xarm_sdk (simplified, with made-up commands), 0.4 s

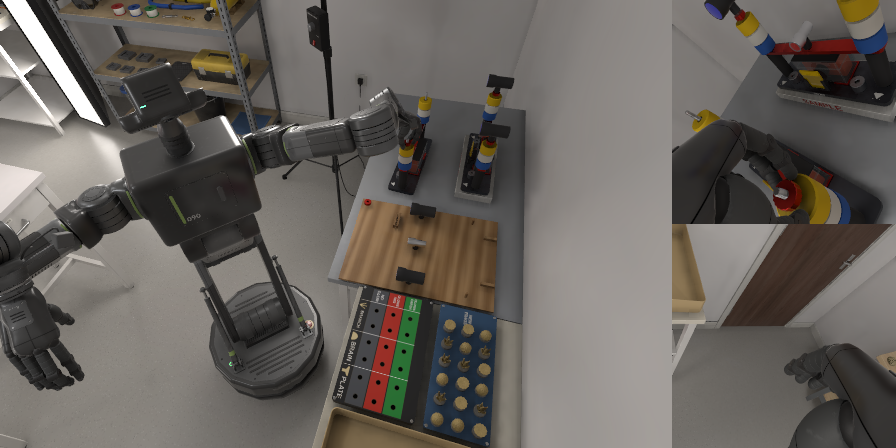R 381 -307 450, 0 0 -100, 100 0 0, 96, tips 15 -12 123, 21 106 124, 4 106 125, -13 107 122, -28 104 102. L 24 673 227, 0 -1 -100, 19 -98 1, 26, tips 17 -25 124, 24 -68 125, 6 -66 124, -10 -42 57, -23 -42 52. Base. Camera 848 20 1126, -56 25 -79, 46 89 -5
right.set_servo_cartesian([381.1, -306.9, 449.5, 179.8, 0.2, 89.9])
right.set_gripper_position(850)
right.move_thumb(15.0, -12.0, 123.1)
right.move_index(21.1, 105.6, 124.2)
right.move_middle(4.0, 106.3, 125.3)
right.move_ring(-12.5, 106.7, 121.6)
right.move_little(-28.1, 104.4, 102.2)
left.set_servo_cartesian([24.3, 673.4, 227.4, 179.4, -0.2, 11.2])
left.set_gripper_position(233)
left.move_thumb(17.4, -25.3, 124.1)
left.move_index(23.8, -67.6, 125.0)
left.move_middle(5.7, -65.7, 124.3)
left.move_ring(-10.0, -41.8, 56.6)
left.move_little(-22.5, -41.9, 51.9)
base.move(0.0, 0.0, 0.0)

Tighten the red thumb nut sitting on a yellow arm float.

right.set_servo_cartesian([380.0, -306.8, 449.8, 179.8, 0.2, 89.9])
left.set_servo_cartesian([24.1, 674.0, 227.2, 179.4, 0.0, 42.1])
left.set_gripper_position(227)
left.move_thumb(17.8, -26.0, 124.0)
left.move_index(23.1, -66.4, 125.1)
left.move_middle(5.7, -66.3, 124.9)
left.move_ring(-10.2, -41.1, 56.9)
left.move_little(-22.3, -41.9, 52.0)
base.move(0.0, -0.1, 0.0)
